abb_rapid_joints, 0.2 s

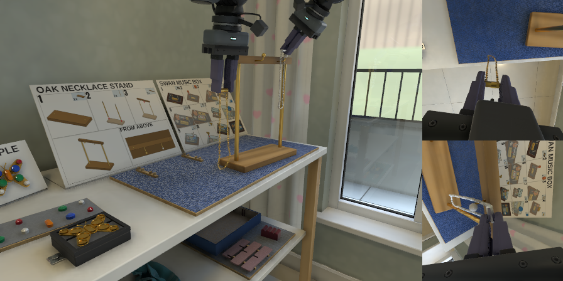R joints -32 71 -27 131 8 -40 148, 333 -296 1166, 63 13 -77, 75 15 64, 9. L joints -8 19 -46 111 -33 -86 79, 242 44 1066, 12 -1 -99, -4 -100 0, 25. Torso joints 782. Base. Camera -292 483 1108, 77 -59 -24, -61 -80 0
T_ROB_R: MoveAbsJ [-31.7,71.2,-26.6,130.9,8.3,-39.7,148.1], vmax, fine, tool0;
T_ROB_R: g_MoveTo 8.9;
T_ROB_L: MoveAbsJ [-8.1,18.9,-46.2,111.3,-32.8,-86.4,79.5], vmax, fine, tool0;
T_ROB_L: g_MoveTo 25.2;
Set_torso [782.2];
Set_base [0.0,0.0,0.0];

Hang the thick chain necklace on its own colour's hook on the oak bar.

T_ROB_R: MoveAbsJ [-31.1,68.9,-27.5,128.9,8.5,-38.6,146.1], vmax, fine, tool0;
T_ROB_R: g_MoveTo 0.0;
T_ROB_L: g_MoveTo 17.9;
